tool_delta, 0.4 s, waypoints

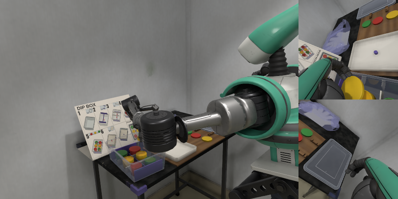R 560 343 1238, 0 100 1, -66 -1 75, 66, tips 15 6 125, 24 88 126, 6 87 126, -10 40 66, -22 39 60. L -52 417 948, 1 100 1, -22 1 -98, 54, tips 15 -9 124, 24 -78 125, 7 -79 125, -10 -42 56, -22 -42 51. Base. Camera 1341, -1 24 97, 100 5 0

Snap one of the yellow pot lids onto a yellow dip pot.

R500500500500500500501t500500500i500500500m500500500l500500500 L438571502499500504485t501488499i499506499m500506499r500500501l501501501 B500500500
